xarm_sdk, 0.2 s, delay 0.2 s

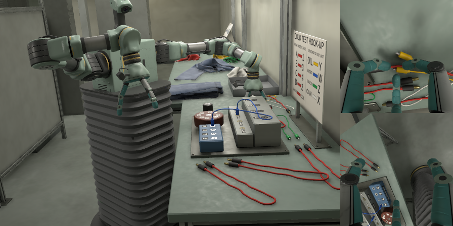R 476 -289 228, 25 -4 -97, -95 17 -26, 142, tips 0 -82 147, 71 41 147, -71 41 147. L 432 476 21, 0 0 -100, -83 55 0, 28, tips 0 23 133, 19 -11 132, -19 -11 132. Base. Camera 1385 -1049 561, -68 67 -29, 71 70 -8
right.set_servo_cartesian([475.7, -288.9, 228.3, -165.1, 0.1, -100.1])
right.set_gripper_position(850)
right.move_thumb(0.0, -81.9, 146.7)
right.move_index(70.8, 40.8, 146.7)
right.move_middle(-70.8, 40.8, 146.7)
left.set_servo_cartesian([431.7, 476.4, 20.6, 179.9, -0.3, -123.7])
left.set_gripper_position(168)
left.move_thumb(0.0, 22.8, 133.1)
left.move_index(18.8, -11.1, 131.8)
left.move_middle(-18.6, -10.7, 132.1)
base.move(0.0, 0.0, 0.0)

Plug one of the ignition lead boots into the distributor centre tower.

right.set_servo_cartesian([475.0, -289.2, 228.4, -165.1, 0.2, -100.1])
right.move_thumb(0.0, -81.8, 146.7)
right.move_index(70.7, 40.7, 146.8)
right.move_middle(-70.7, 40.7, 146.8)
left.set_servo_cartesian([430.3, 473.9, 34.9, 183.5, -5.1, -100.1])
left.set_gripper_position(152)
left.move_thumb(0.0, 20.4, 131.9)
left.move_index(17.6, -10.4, 132.2)
left.move_middle(-16.9, -10.2, 131.9)
